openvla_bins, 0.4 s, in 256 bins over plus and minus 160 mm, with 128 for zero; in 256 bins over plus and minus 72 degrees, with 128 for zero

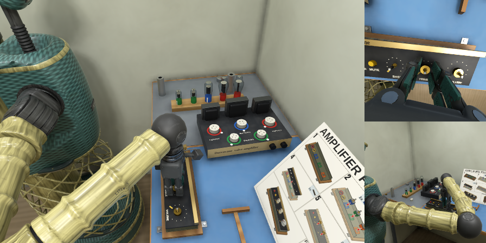R -21 198 728, 5 76 65, -9 65 -76, 27. Base. Camera 685, -5 -76 -64

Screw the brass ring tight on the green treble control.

128 128 128 126 100 104 0 128 128 128
